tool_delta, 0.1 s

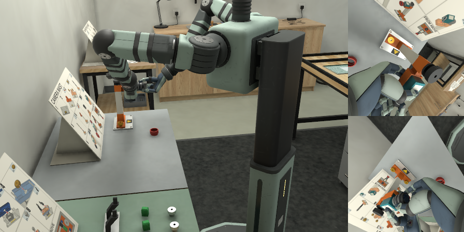R -165 527 1483, -99 -5 -11, -3 99 -16, 12, tips 12 21 105, 13 56 105, 5 36 55, -8 34 50. L -217 529 1475, -4 0 100, 3 -100 0, 33, tips 12 -14 104, 19 -59 106, 5 -60 105, -8 -37 47. Base. Camera 710, -1 42 91, 100 3 0

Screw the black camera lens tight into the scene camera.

R499499501500499551488t502516496i502487496m500500499r500500498 L500500501500500500485t504465488i499519494m500517494r500500500 B500500500
